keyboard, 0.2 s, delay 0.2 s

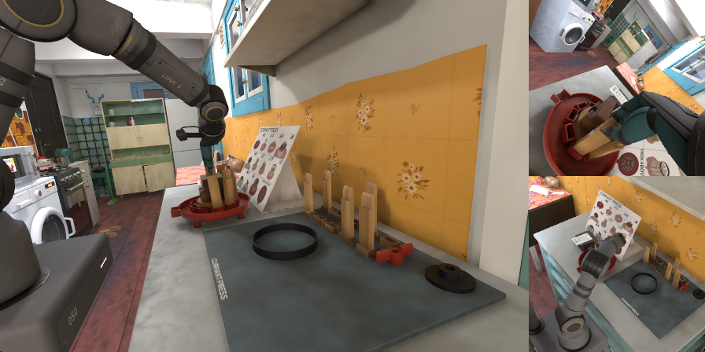R -166 117 712, -3 99 16, -33 -16 93, 4, tips 13 31 104, 17 47 105, 3 48 105. Base. Camera 282, -2 20 98, 100 8 0

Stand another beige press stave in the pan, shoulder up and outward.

> f1 x4
